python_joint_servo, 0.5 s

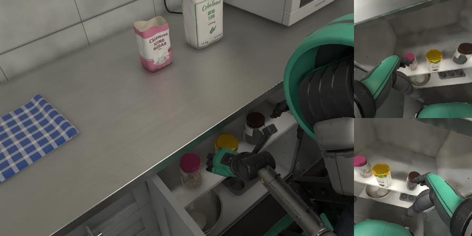R joints -21 38 -28 124 -6 -42 69, 314 -106 179, 5 40 -91, 99 -14 0, 96, tips 15 -12 123, 21 106 124, 4 106 125, -13 107 122, -28 104 102. L joints -39 15 -6 130 3 -42 38, 300 159 198, 10 -36 -93, -97 -25 0, 96, tips 15 12 123, 21 -106 124, 4 -106 125, -13 -107 122, -28 -104 102. Torso joints 262. Camera -90 577 944, 61 -39 -68, -61 -78 -10
right.servo_j([-0.371, 0.658, -0.496, 2.159, -0.111, -0.729, 1.198])
right.gripper.move(0.096)
right.move_thumb(0.015, -0.012, 0.123)
right.move_index(0.021, 0.106, 0.124)
right.move_middle(0.004, 0.106, 0.125)
right.move_ring(-0.013, 0.107, 0.122)
right.move_little(-0.028, 0.104, 0.102)
left.servo_j([-0.675, 0.258, -0.109, 2.276, 0.057, -0.732, 0.655])
left.gripper.move(0.096)
left.move_thumb(0.015, 0.012, 0.123)
left.move_index(0.021, -0.106, 0.124)
left.move_middle(0.004, -0.106, 0.125)
left.move_ring(-0.013, -0.107, 0.122)
left.move_little(-0.028, -0.104, 0.102)
torso.move(0.262)

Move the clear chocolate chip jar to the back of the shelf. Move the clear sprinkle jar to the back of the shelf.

right.servo_j([-0.559, 0.495, -0.316, 2.045, -0.181, -0.363, 1.389])
left.servo_j([-0.643, 0.276, -0.033, 1.997, 0.334, -0.322, 0.758])
